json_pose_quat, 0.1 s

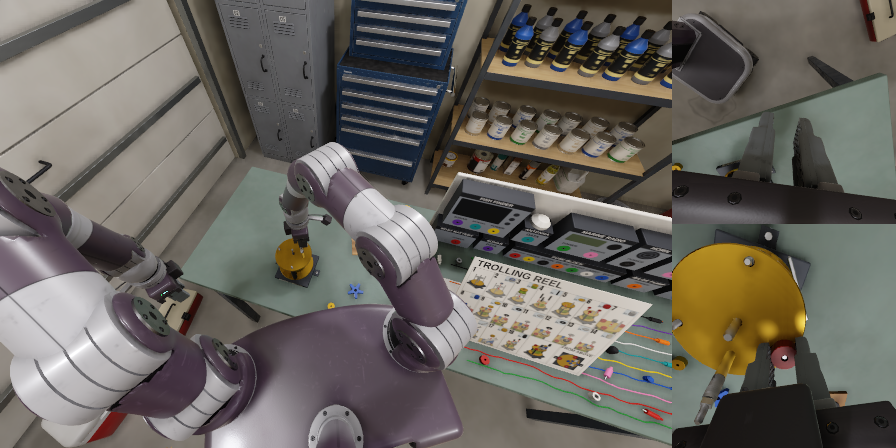R 450 6 133, 1 0 -100, 100 -2 1, 23. L 305 341 240, 0 0 -100, 87 50 0, 22. Base. Camera 11 -13 898, 53 -12 -84, -22 -98 0
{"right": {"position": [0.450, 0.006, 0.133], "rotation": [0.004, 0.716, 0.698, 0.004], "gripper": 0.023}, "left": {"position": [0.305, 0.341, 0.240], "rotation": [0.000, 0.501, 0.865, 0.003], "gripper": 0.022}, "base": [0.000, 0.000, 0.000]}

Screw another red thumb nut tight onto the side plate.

{"right": {"position": [0.450, 0.006, 0.134], "rotation": [0.001, 0.864, 0.504, 0.005], "gripper": 0.015}}
